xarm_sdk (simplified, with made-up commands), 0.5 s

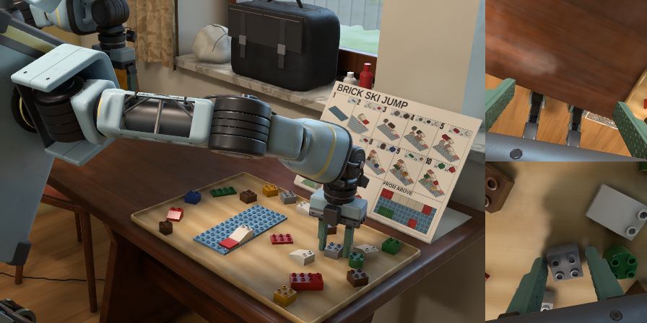R 442 -625 23, 0 0 -100, 13 -99 0, 44. L 431 31 245, 0 0 -100, 0 -100 0, 110. Base. Camera -590 -1144 711, 74 55 -39, 60 -80 2
right.set_servo_cartesian([442.4, -625.4, 23.4, -179.8, 0.1, 7.7])
right.set_gripper_position(337)
left.set_servo_cartesian([430.9, 31.4, 245.1, 180.0, 0.0, 0.0])
left.set_gripper_position(850)
base.move(0.0, 0.0, 0.0)

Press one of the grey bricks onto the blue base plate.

right.set_servo_cartesian([442.5, -625.3, 23.3, -179.8, 0.1, 7.7])
right.set_gripper_position(0)
left.set_servo_cartesian([431.0, 31.4, 245.0, 180.0, 0.0, 0.0])
